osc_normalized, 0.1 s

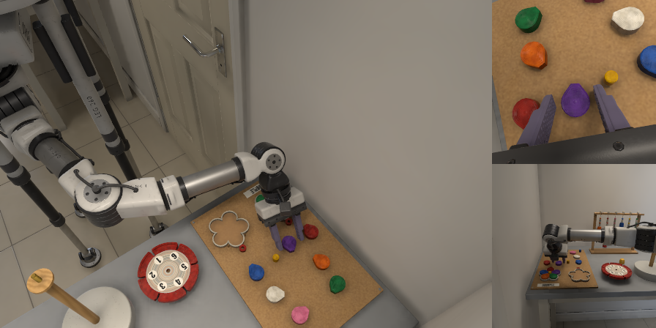R 719 519 25, 57 3 -82, 6 -100 1, 49. Base. Camera 1039 288 867, -55 21 -81, 38 92 -2

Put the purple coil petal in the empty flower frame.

[0.001, 0.000, -0.002, 0.000, 0.000, 0.000, 0.42, 0.000, 0.000, 0.000]
